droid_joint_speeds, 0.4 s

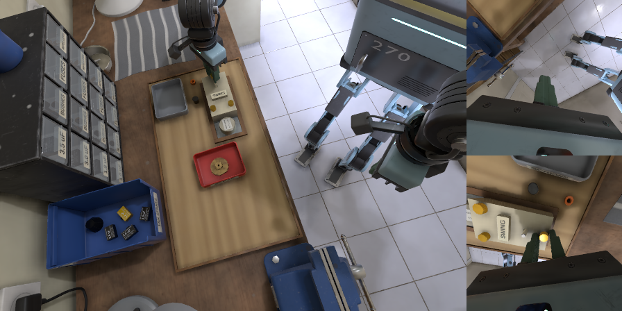R joints 57 90 -31 124 -90 91 -135, 364 -439 959, 1 0 -100, -19 -98 0, 22. L joints 129 23 -84 105 106 -98 -3, 426 55 1086, 0 0 -100, -100 -4 0, 0. Torso joints 426. Base. Camera 670 -50 1532, -22 -28 -93, -62 78 -9

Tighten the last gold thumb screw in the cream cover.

[-0.03, 0.01, 0.02, -0.01, 0.02, -0.01, -1.28, 0.80, 0.00, 0.00, 0.00, 0.00, 0.00, 0.00, 0.00, 1.00, 0.000, 0.000, 0.000, 0.000]
